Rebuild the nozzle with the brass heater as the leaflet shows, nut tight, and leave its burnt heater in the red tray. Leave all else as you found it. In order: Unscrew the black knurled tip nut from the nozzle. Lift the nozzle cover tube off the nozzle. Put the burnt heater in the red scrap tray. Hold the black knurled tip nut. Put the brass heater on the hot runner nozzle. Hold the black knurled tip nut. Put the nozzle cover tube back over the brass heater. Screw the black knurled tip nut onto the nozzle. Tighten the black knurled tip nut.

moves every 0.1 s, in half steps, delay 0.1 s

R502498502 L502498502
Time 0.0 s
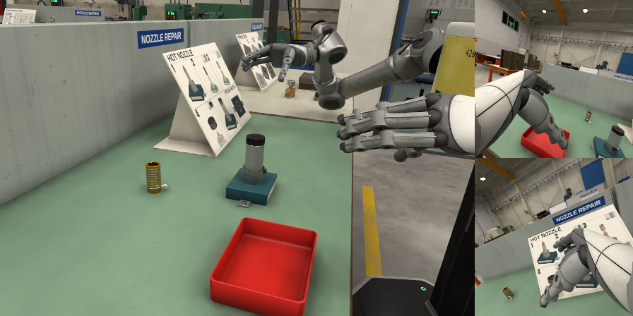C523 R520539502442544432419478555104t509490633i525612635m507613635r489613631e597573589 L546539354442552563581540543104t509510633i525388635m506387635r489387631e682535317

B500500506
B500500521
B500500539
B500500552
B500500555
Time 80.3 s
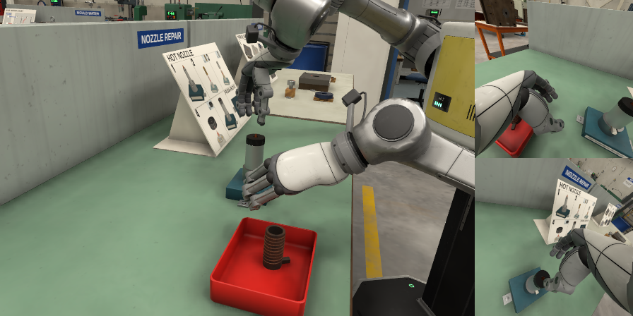C523 R509552428493600496460501592057t513515634i525585635m506590635r488586631e554485485 L516574385472574561591500542048t513481634i524418635m507417635r489416632e627558320

R483492550485476524500m500502500
R483494550485476526500i500502500m500499500
R481494552485474526500m500498500r500501500
R481494552483474524500
R481496552482476520500
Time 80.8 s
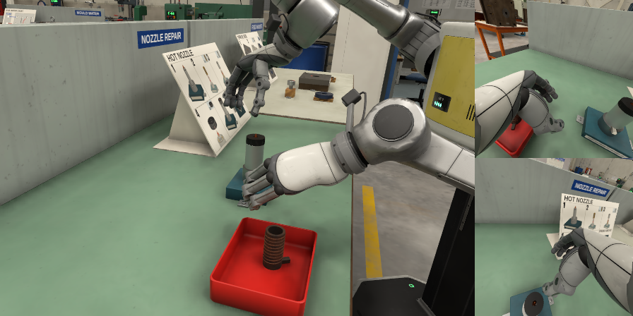C523 R502550441472593477438500578070t512508634i525594635m507595635r488594631e552475514 L516574385472574561591500542048t513481634i524418635m507417635r489416632e627558320

R479496551480476519500
R479496553480476519500
R479496553480476519500
R481498548480478517500
R483498542482480516500
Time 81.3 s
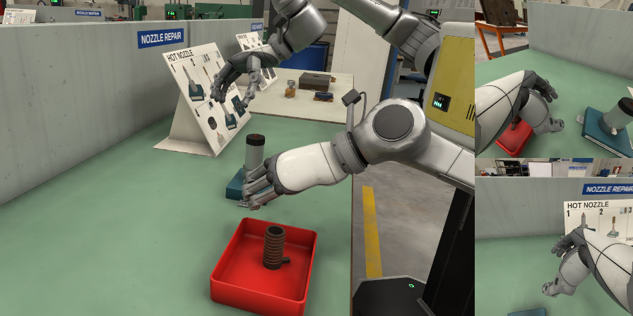C523 R496549453464581454422501562070t512508634i525594635m507594635r488594631e553476539 L516574385472574561591500542048t513481634i524418635m507417635r489416632e627558320

R489498532488484510500
R493496522492490508500
hold
hold
hold
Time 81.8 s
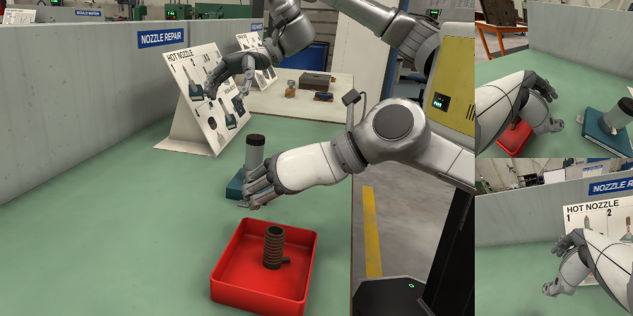C523 R493548458464574443416500554070t512508634i525594635m507594635r488594631e555478549 L516574386472575561591500542048t513481634i524418635m507417635r489416632e627558320

R502498502
hold
hold
hold
hold
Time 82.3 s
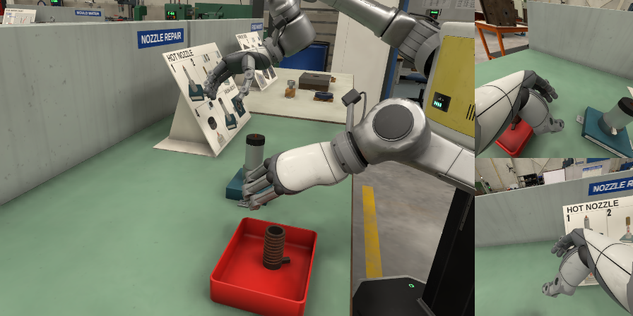C523 R493548458463574444416500554070t512508634i525594635m507594635r488594631e555478549 L516574386472575561591500542048t513481634i524418635m507417635r489416632e627558320

hold
hold
hold
hold
hold
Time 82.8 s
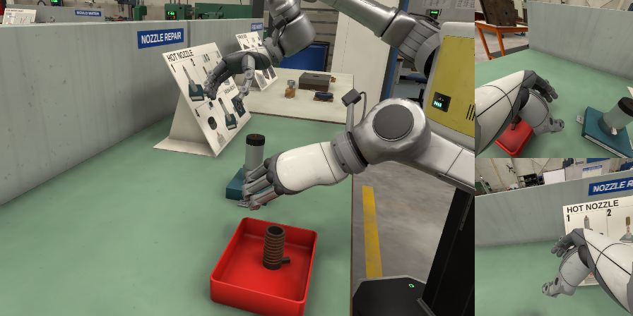C523 R493548458463574444416500554070t512508634i525594635m507594635r488594631e555478549 L516574385472575561591500542048t513481634i524418635m507417635r489416632e627558320

done
